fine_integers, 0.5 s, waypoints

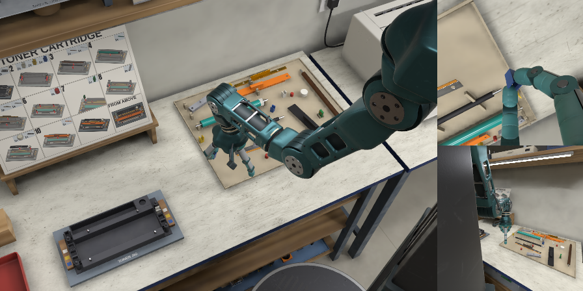R 487 -51 87, 33 7 -94, 93 16 34, 79, tips 0 -116 131, 12 7 152, -12 7 153. Base. Camera 11 634 1252, 34 -49 -80, -81 -59 3
48732,-5074,8657,18659,22211,3970,7945,0,-11601,13131,1221,705,15226,-1210,698,15274,0,0,0

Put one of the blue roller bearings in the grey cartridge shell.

49028,8975,8906,23703,18288,4376,6448,0,-11557,13125,842,496,15050,-787,443,15074,-2,0,3
